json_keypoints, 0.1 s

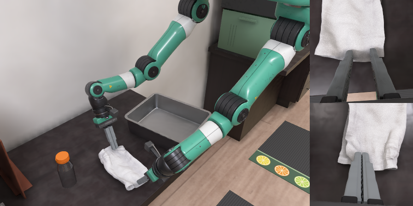R 452 -183 778, 1 40 -91, 100 -3 0, 1. L 461 8 757, 4 -58 -82, -100 -7 0, 29. Base. Camera 871 499 1524, -57 -60 -56, -73 68 0
{"right": {"points": [450.9, -231.3, 887.7, 441.9, -182.5, 777.9, 462.7, -183.1, 777.9]}, "left": {"points": [456.7, 76.9, 854.6, 436.5, 6.1, 756.7, 485.5, 9.4, 756.6]}, "base": [0.0, 0.0, 0.000]}

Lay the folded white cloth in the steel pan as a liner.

{"right": {"points": [437.6, -234.0, 885.3, 428.8, -185.2, 775.5, 449.2, -185.8, 775.5]}, "left": {"points": [456.0, 76.5, 852.2, 436.3, 6.2, 753.8, 485.0, 9.5, 753.8]}}
